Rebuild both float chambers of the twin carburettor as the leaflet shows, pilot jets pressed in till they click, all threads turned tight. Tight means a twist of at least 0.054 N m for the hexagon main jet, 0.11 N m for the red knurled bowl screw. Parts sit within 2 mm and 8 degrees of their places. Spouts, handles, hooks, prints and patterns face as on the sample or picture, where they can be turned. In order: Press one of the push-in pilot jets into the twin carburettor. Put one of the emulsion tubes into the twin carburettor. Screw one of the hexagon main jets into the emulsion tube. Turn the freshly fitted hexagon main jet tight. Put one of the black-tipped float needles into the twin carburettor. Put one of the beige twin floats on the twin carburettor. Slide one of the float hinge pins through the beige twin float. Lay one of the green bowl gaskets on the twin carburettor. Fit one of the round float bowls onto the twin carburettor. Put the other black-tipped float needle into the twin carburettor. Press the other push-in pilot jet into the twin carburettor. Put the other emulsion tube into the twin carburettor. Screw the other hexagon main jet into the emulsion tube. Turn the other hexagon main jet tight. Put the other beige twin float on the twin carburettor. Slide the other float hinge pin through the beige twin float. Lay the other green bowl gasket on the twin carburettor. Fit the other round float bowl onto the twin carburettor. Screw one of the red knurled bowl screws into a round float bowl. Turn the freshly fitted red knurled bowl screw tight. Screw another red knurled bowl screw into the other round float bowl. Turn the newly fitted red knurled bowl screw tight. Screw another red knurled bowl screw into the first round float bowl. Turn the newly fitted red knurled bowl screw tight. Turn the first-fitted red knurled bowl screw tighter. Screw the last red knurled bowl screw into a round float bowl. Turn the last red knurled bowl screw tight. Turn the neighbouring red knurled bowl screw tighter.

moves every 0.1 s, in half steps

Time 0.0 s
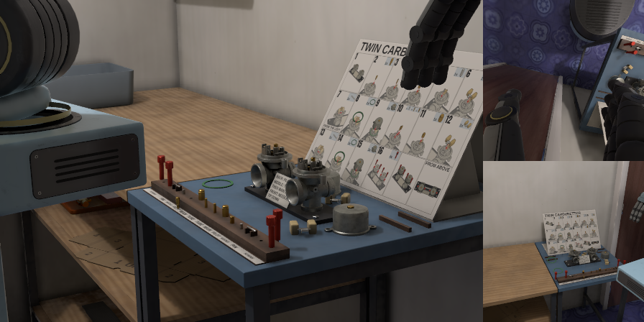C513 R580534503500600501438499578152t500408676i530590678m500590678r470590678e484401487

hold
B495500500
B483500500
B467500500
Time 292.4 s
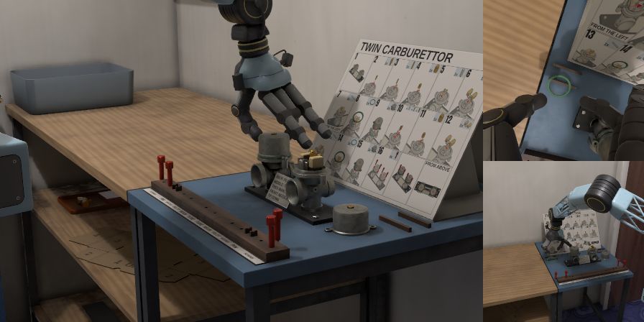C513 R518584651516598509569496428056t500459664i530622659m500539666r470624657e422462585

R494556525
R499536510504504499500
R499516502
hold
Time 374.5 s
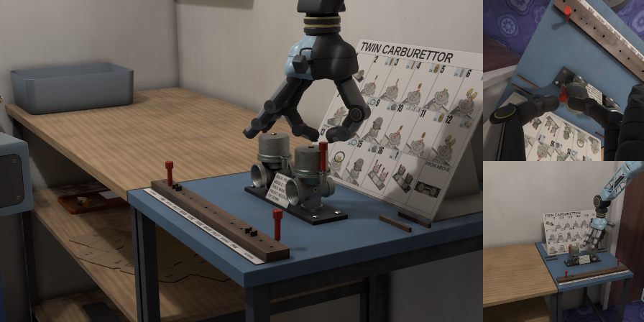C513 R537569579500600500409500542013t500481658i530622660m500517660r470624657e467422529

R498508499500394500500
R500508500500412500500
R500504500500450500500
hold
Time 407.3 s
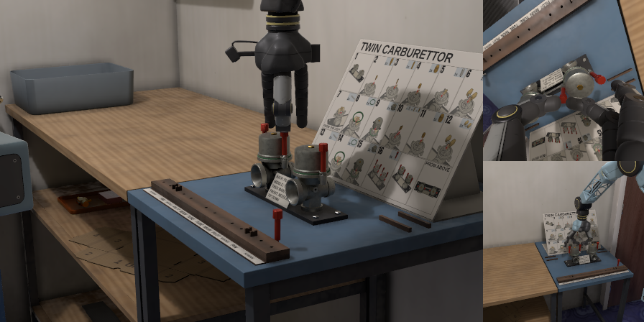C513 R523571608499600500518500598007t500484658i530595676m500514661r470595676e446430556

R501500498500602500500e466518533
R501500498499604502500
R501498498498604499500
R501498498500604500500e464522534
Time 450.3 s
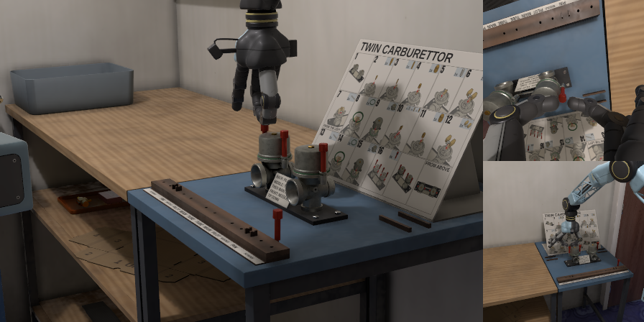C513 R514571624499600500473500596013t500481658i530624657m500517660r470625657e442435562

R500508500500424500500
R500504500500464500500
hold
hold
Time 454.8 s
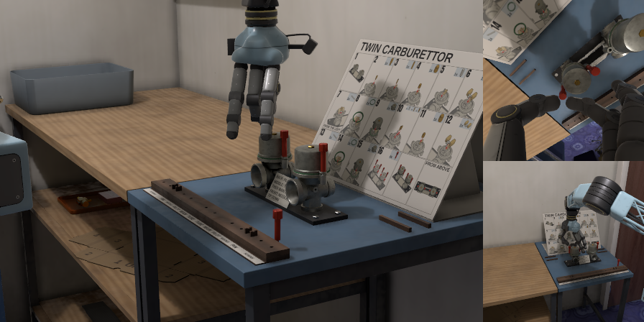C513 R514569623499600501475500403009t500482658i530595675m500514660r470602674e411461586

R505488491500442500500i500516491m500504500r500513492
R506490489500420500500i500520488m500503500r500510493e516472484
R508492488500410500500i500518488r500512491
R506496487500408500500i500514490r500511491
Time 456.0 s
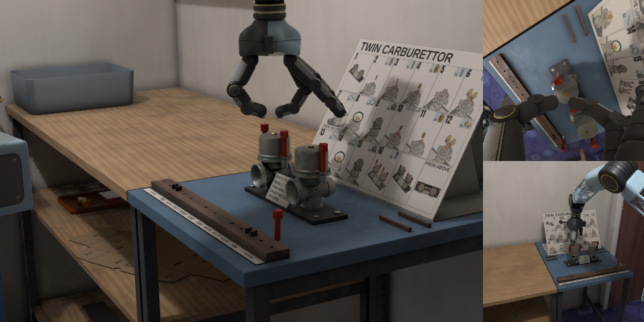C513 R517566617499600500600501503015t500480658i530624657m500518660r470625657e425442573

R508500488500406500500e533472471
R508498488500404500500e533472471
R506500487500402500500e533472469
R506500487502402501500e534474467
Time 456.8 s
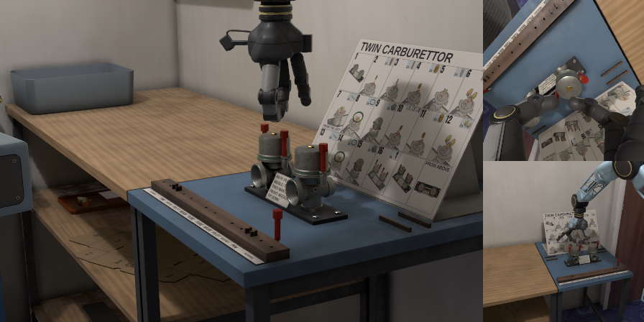C513 R520567612499600500517500598015t500480658i530624657m500518660r470625657e439432560

R509504486500400500500e535484469
R506504487501398498500e533484469
R506504487500400500500e536486466
R506506487500402500500e538488468
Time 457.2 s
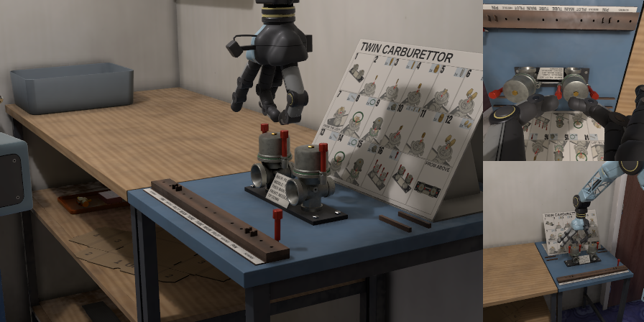C513 R521567609499600500450500586015t500480658i530624657m500518660r470625657e446428554

R507508490500408500500e537492470
R505510491500430500500e528496478
R502510492500456500500e519500487
R501508496500480500500e509500497
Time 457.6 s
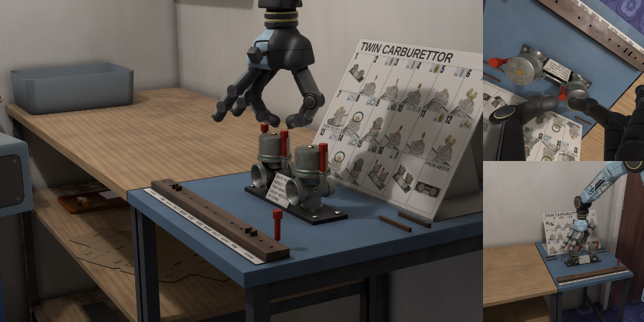C513 R522569608499600500417500556015t500480658i530624657m500518660r470625657e452428549

hold
hold
hold
R500508500
R500514500
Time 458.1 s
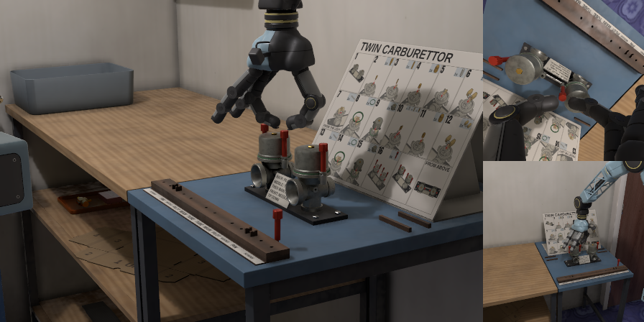C513 R522570608500600500417500556015t500480658i530624657m500518660r470625657e453428549

R500512500
R500504500
hold
hold
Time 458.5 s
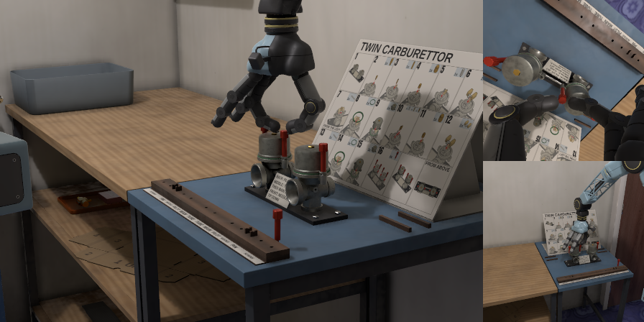C513 R522571608499600500417500556015t500480658i530624657m500518660r470625657e453428550

hold
R500500500500504500500t500504500m500496500
R500500500500508500500t500505500m500495500
R500500500500520500500t500505500m500495500
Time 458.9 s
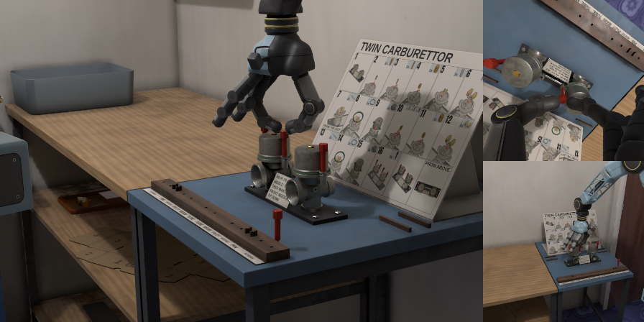C513 R522571608500600500419500559009t500482659i530624657m500514661r470625657e453428550

R500500500500536500500t500499499m500494499
R497500501500564500500t500500499m500498499
R499502502500590500500t500503497i500498502m500495497r500497502e469512530
R500504500500604500500t500504498i500497503r500496503
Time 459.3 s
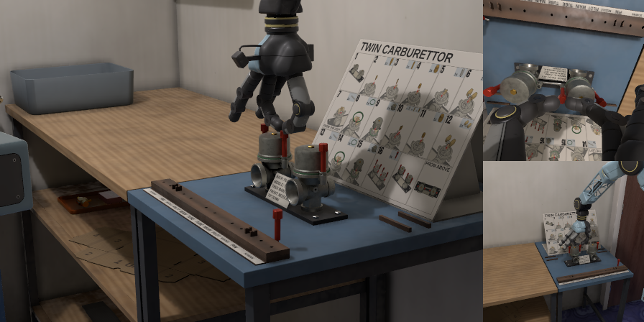C513 R522571608499600500457500590007t500482658i530624658m500512660r470623658e449430553

R502506501500608500500i500496503m500495497r500494505e464520539
R500508500500606500500t500505498i500495504m500494497r500495504
R500510500500604500500i500495504m500493497r500495504
R500510500500602500500t500506498m500493497r500496503e467526536
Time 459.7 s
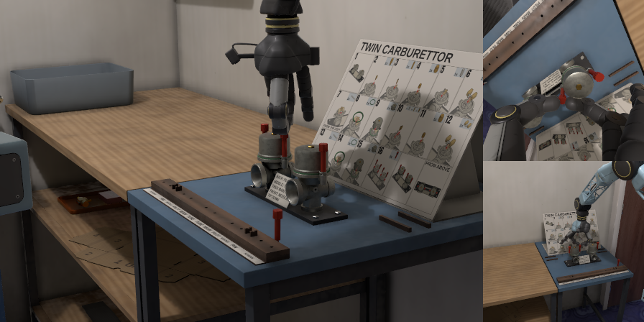C513 R522572608499600500528500596008t500482658i530618662m500513659r470617663e443433560

R499512502500602500500i500496503m500492497r500496503e465528537
R500512500500602500500i500496503e467530538
R500512500499602502500t500504499m500494498e469528536
R500512500499604502500e470530534
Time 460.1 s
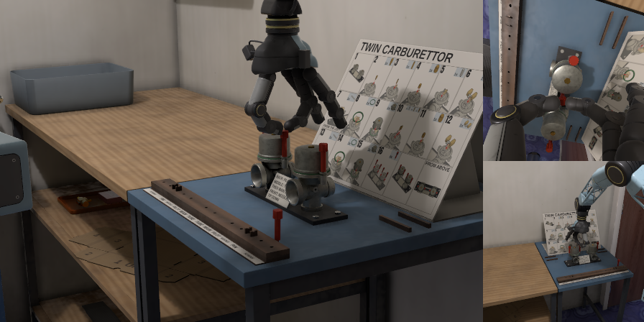C513 R523572608499600500584501554007t500482658i530614665m500513659r470614665e436438567

R501510496500604500500e471532533
R502510494500602500500e471532533
R501510496500600500500i500501499r500501499e473532531
R501508496499598502500e474532529
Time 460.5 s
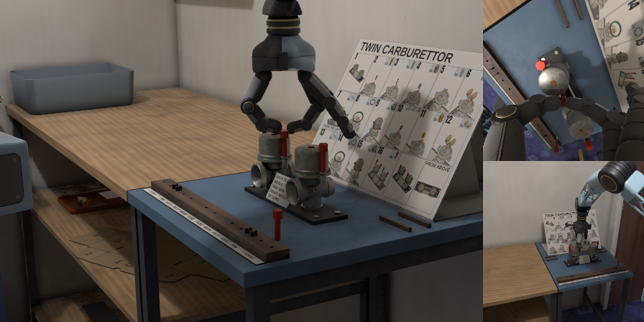C513 R523572608500600500599500487007t500483658i530614665m500514660r470614665e430443573

R499508496499572502500
R499508496500534500500
R497508495500508500500
Rt500504498i500500501m500492496r500500501
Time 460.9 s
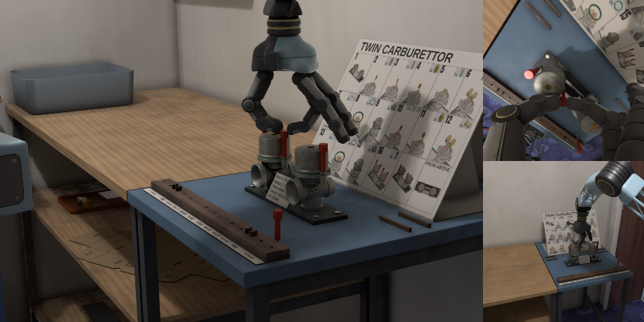C513 R523572608500600501593501463007t500483658i530615664m500514660r470615664e427446576

Ri500499501m500491495r500499501
R497506495
R497498495t500505498i500498502m500489495r500499500
R497494495t500506498i500498501m500488494r500498501
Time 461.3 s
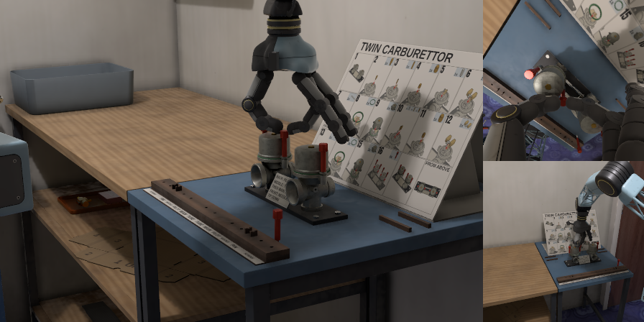C513 R523572608499600500593501463007t500483658i530614665m500514660r470614665e427446575

hold
Rt500506497i500500499m500487493r500497502
Rt500507496i500499501m500486492
Ri500498502m500485491r500497502
Rm500486492
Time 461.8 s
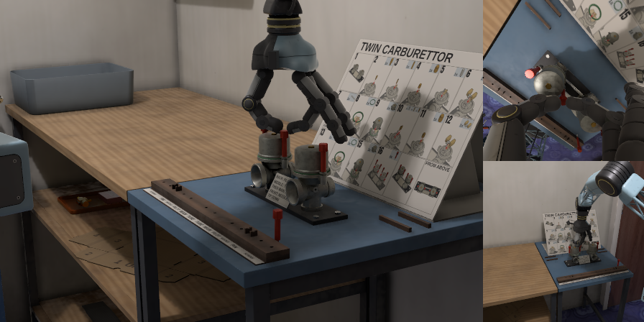C513 R523572608499600500593501463007t500483658i530612666m500514661r470611667e427446575

R499498496t500503498i500499500m500493496r500499500
R499496496t500499500i500502498m500500501r500501499
R497492495m500501500r500502499
R499486496t500499500
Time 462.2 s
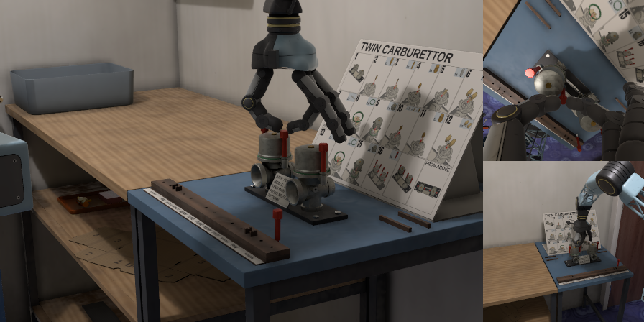C513 R523571607499600500593501463008t500483658i530612667m500514661r470611667e427445575

R499486489t500498500m500502500
R499488479500498500500t500497500i500502498m500503500r500502498
R494492452500496500500t500496500i500507495m500504500r500507495
R493496424500494500500i500509494m500503499r500510493
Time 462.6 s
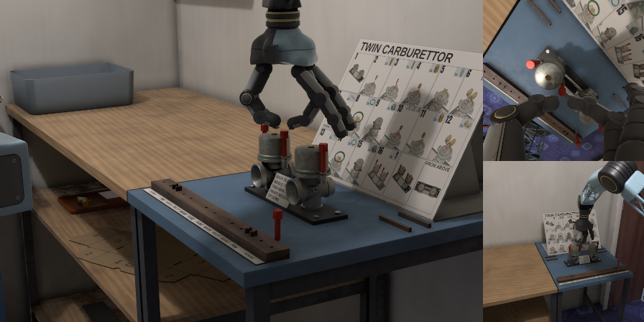C513 R523569603499600501594501465013t500480658i530615664m500517661r470614665e426442572

R492504401500494500500i500509494r500509494e501462471
R492510394500494500500i500505496r500506495
R490514394498492499500i500502498
R490516394497492501500i500502498r500503497
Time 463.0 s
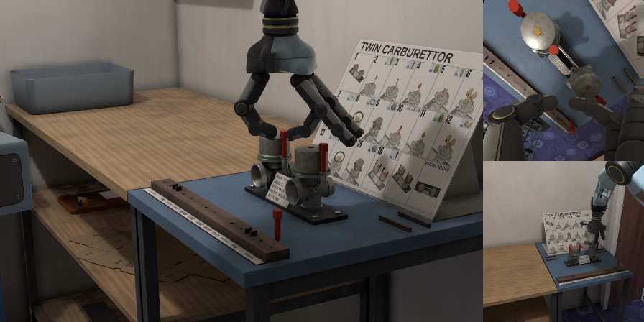C513 R521570583500600501595501469016t500479658i530622659m500519660r470622660e427434566

R490518394499492502500i500503497
R490522396499494502500i500504496r500504496e521474469
R490526396498494499500e521480473
R489528398498494499500i500504496e528482473
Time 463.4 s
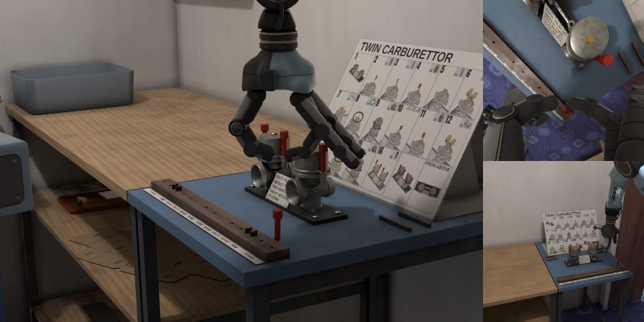C513 R518574562499600501597501474016t500479658i530622660m500519660r470622660e432428559

R491532405498494499500r500504496e536486474
R494536416500494500500e538494479
R494534441e533502488
R496530467
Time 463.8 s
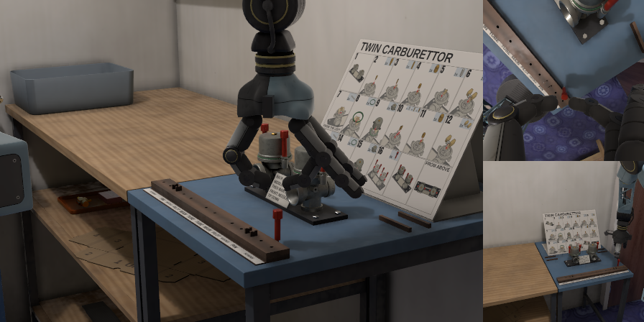C513 R517581545499600501598501478016t500479658i530622660m500519660r470622660e439426554

R498518487
hold
R500500500
hold
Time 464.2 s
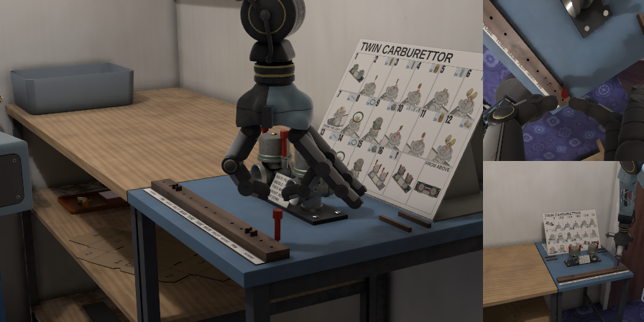C513 R516583544499600500597501478016t500479658i530622660m500519660r470622660e441426554

hold
R503510499500498500500
R503520497
R503526497
R503522499
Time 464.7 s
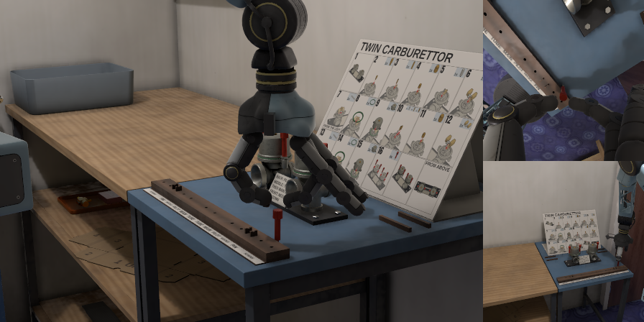C513 R517587543499600500598501478016t500479658i530622660m500519660r470622660e443428555

R500514500
hold
hold
hold
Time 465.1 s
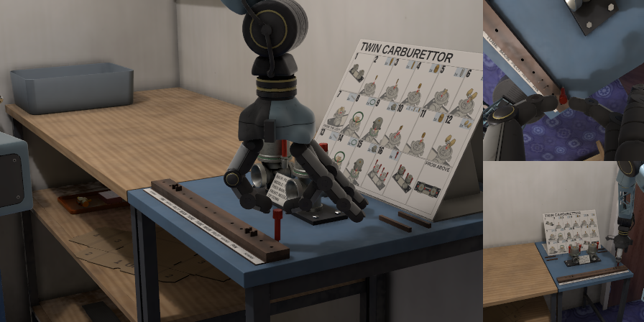C513 R517589543499600500598501479016t500479658i530622660m500519660r470622660e444429556

Rt500504500i500503497m500496500r500503497
Rt500505500m500495500
Rt500505500m500495500
Rt500504500m500495500
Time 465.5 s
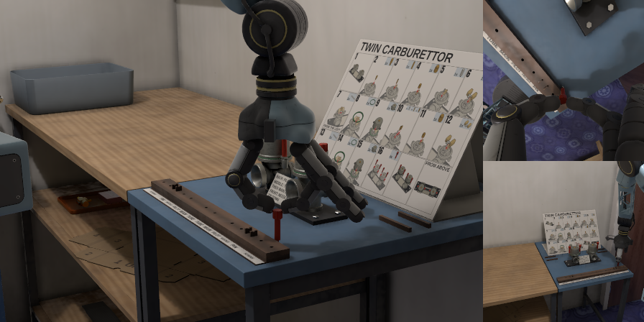C513 R517588543499600500598501478008t500483658i530621660m500514660r470621660e444429555

Rt500504500m500495500
Rt500500499m500498499
Rt500502497i500501499m500494496r500501499
Rt500504496i500497503m500491494r500497503
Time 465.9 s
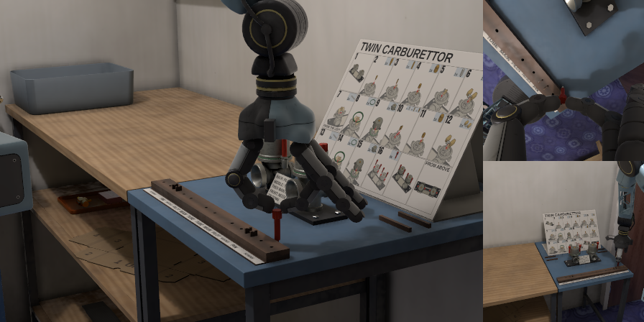C513 R517588543499600500598501478007t500482658i530620661m500513660r470620661e444429555

Ri500493505r500493505
Rt500507496i500492506m500491495r500492506
Ri500492506r500492506
Ri500492505r500492505
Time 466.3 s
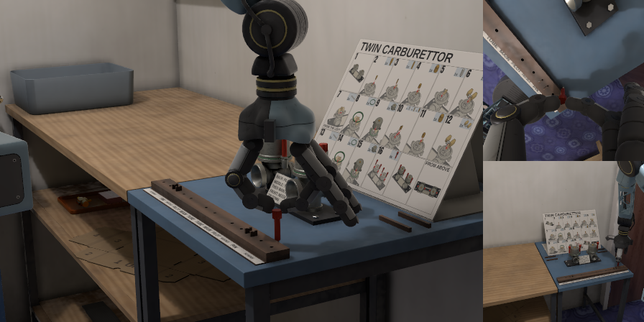C513 R517589543499600500598501478007t500482658i530612667m500513660r470612667e444429555

Ri500493504r500493504
hold
R500496500i500494503r500494503
R500490500i500493504r500493504
R500480500
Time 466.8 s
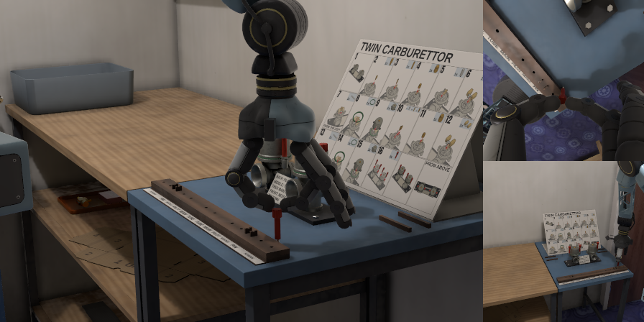C513 R517588543499600500598501478007t500483658i530602673m500513660r470602673e444429555

R499468497i500494503r500494503
R499468497
R500480500
hold
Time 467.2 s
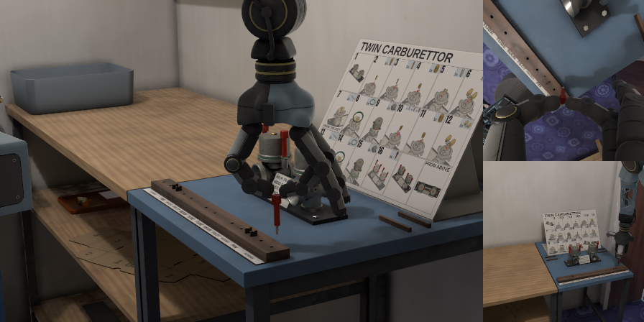C513 R517582543499600501598501478007t500483658i530597676m500513660r470597676e441425553

Ri500498501r500498501
hold
R500498500
R499486502500498500500
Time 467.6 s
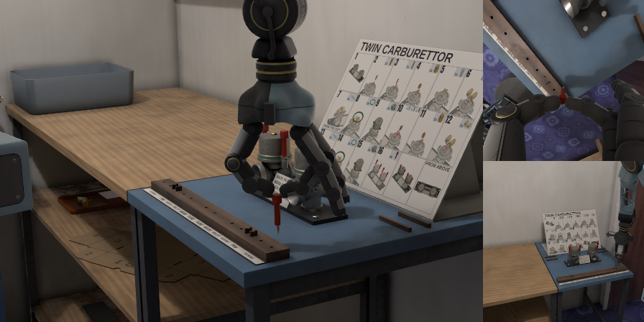C513 R517582543499600500598501479007t500483658i530595677m500513660r470595677e441426553

R501470509500494500500
R506444527500476500500e468478488
R510424547500458500500e462472481
R514418568500440500500
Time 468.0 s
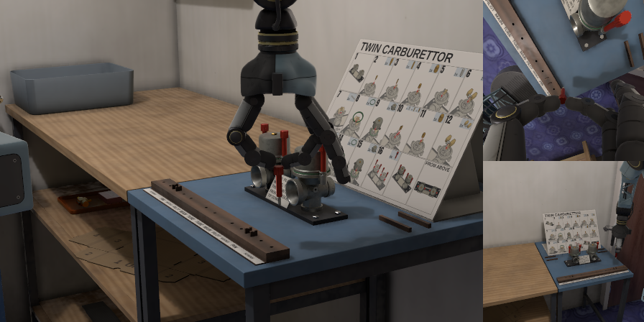C513 R518570550499600501600501498007t500483658i530595677m500513660r470595677e436421551

R517422579500430500500
R522432589500422500500
R522438595499418502500e502492488
R522448600499414502500e509502497
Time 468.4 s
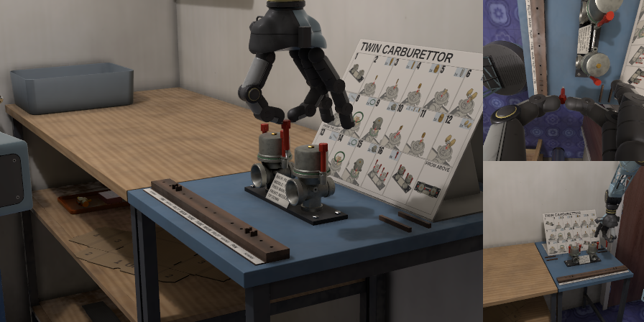C513 R522557568498600500586501551007t500483658i530595677m500513660r470595677e433417546

R523460604502410501500e518508502
R524476607502408501500e529516509
R523494604502408501500e538526519
R520524588500424500500
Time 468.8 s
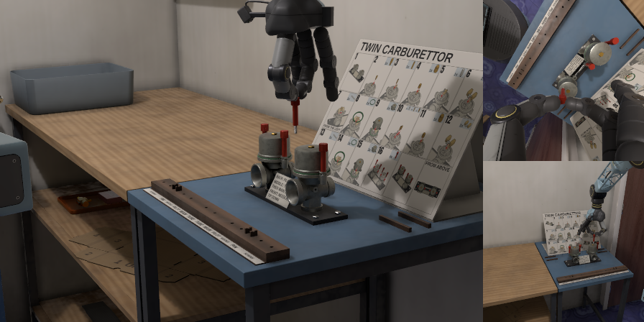C513 R527553587498600499546501589007t500483658i530595677m500513660r470595677e438420548

R515548566502444501500
R507552536502468501500
R504538514
R499520502
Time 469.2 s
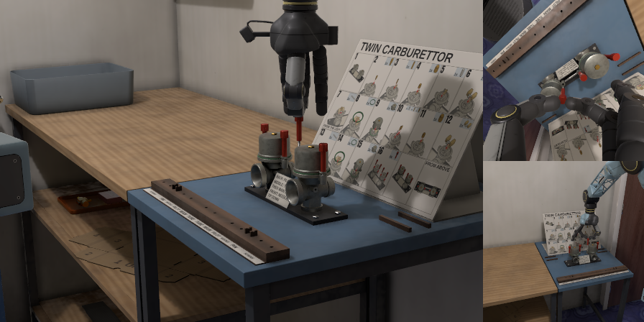C513 R529562596497600499519502598007t500483658i530595677m500513660r470595677e444427553

hold
hold
hold
R501508496
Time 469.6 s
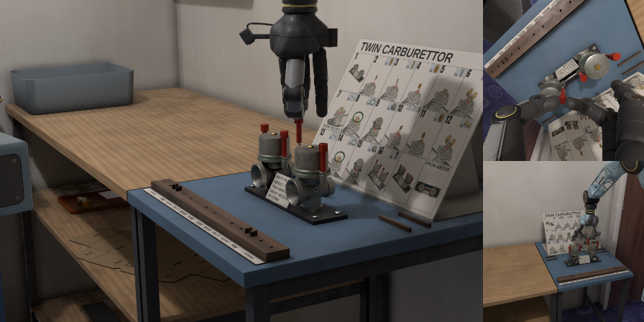C513 R528562596497600499520501598007t500483658i530595677m500513660r470595677e444427553

R504518495502500501500
R503524497
R501522498
R497520501
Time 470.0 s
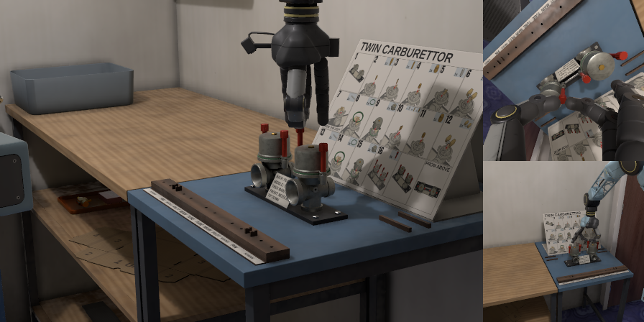C513 R529567595497600500520500598007t500483658i530595677m500513660r470595677e446428554

R500516500
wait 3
R500500500
hold
R500502500
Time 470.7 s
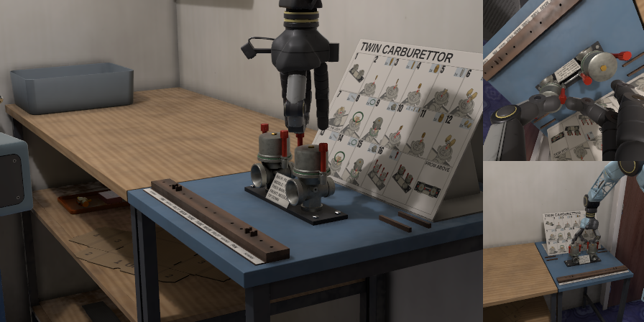C513 R529569595497600500520500598007t500483658i530595677m500513660r470595677e447429554

R500504500
R500506500
R500506500
hold
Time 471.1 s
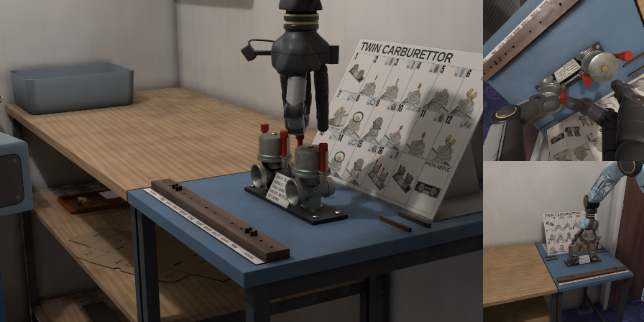C513 R529570595497600500520500598007t500483658i530595677m500513660r470595677e447430555

hold
hold
R501502498
R501506498
R500506500
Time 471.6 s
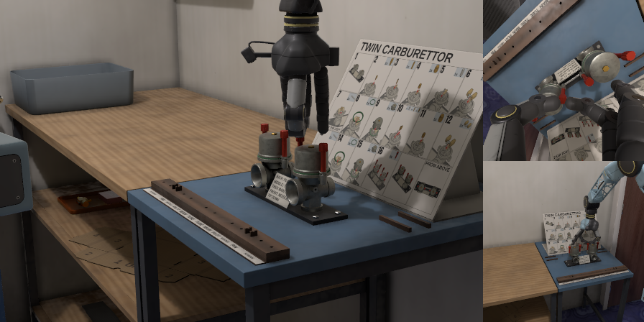C513 R529571595497600500520500598007t500483658i530595677m500513660r470595677e448430555

hold
hold
R500500500500522500500t500508496m500487494e489506513
R500500500500548500500t500508495m500487493
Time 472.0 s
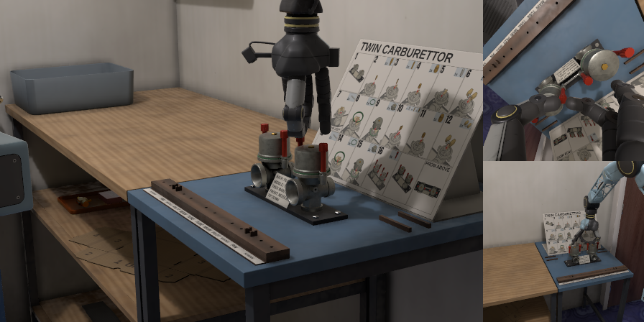C513 R529571595497600500529500596007t500483658i530595677m500513660r470595677e447431556

R498500499500576500500
R499500497500594500500
R498500499498602499500e466522535
R498500499498602499500
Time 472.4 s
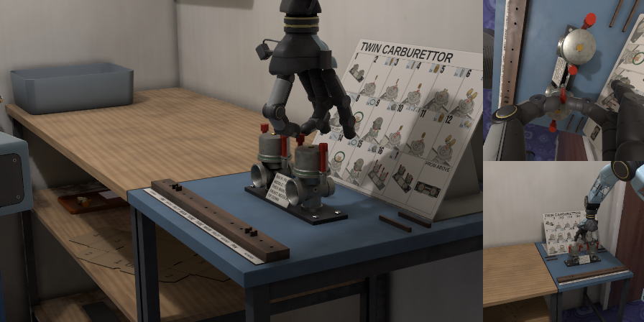C513 R529571595498600501580501559007t500483658i530595677m500513660r470595677e442433561

R498500499500602500500e463526536
R498500499500602500500
R496500499498600499500
R496500499497600501500e467530536
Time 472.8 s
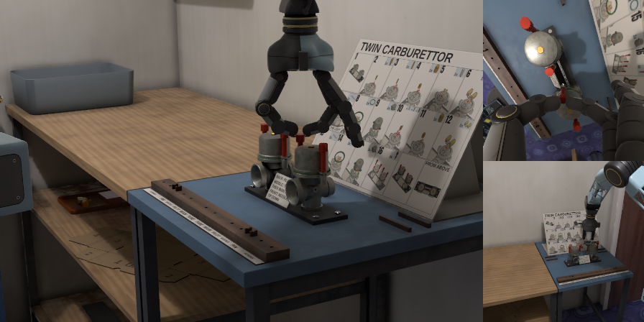C513 R529571595499600501600501493007t500483658i530595677m500514660r470595677e435438568

R496500499499600502500
R496500499500598500500e468534534
R496500499500596500500
R496500499497596501500
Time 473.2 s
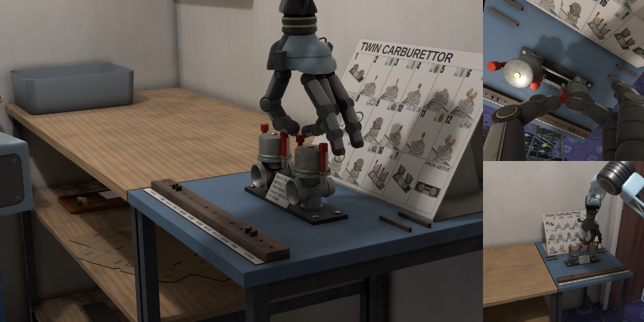C513 R530571595500600501579501438007t500483658i530595677m500514661r470595677e429445574

R497500501499596502500e476538530
R497500501499596502500
R497500501499596502500
R498500499499596502500e479538527
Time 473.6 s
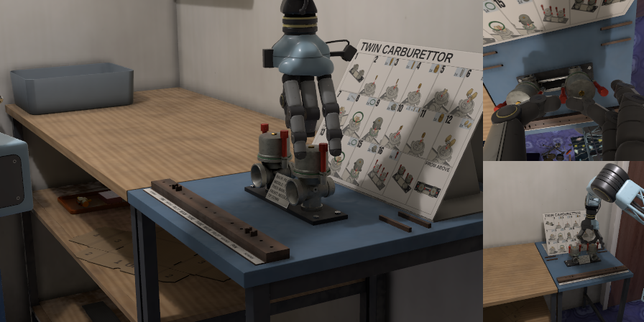C513 R530571595499600501515501401007t500483658i530595677m500514661r470595677e425452579

R498500499497594501500
R497500501497592501500
R498500499500582500500
R498500499500550500500e490520511
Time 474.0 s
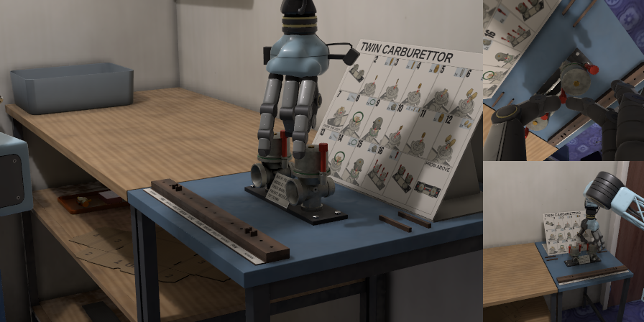C513 R529571594500600500456500410007t500483658i530595677m500513661r470595677e422459584

hold
hold
R498498499500496500500t500507496
R497498501500488500500t500503498m500494497
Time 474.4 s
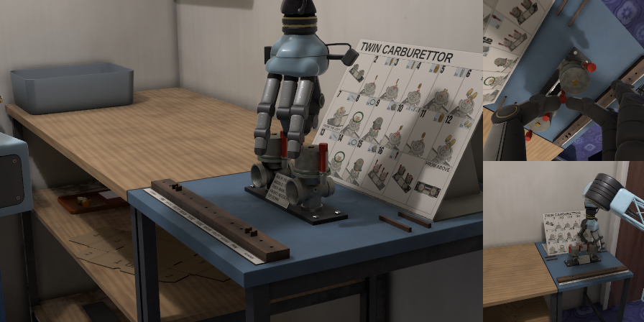C513 R529571594499600500454500411007t500483658i530595677m500513661r470595677e421460585

R497496501500458500500t500499500m500501500
R499492502500428500500e510468482
R500492500500408500500m500501500e513464479
R501496498500404500500t500498500m500501500e518464478
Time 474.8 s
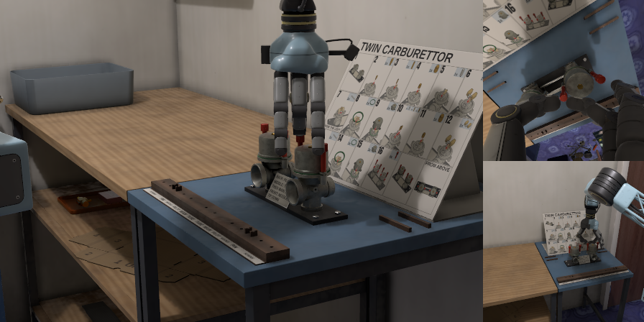C513 R529570595499600500502500400008t500483658i530595677m500515661r470595677e423455582

R503500499500402500500t500498500i500511494m500503499r500511494
R500500500502402501500i500517491r500517491e521466475
R500498500502402501500i500523486r500523486
R500500500500404500500
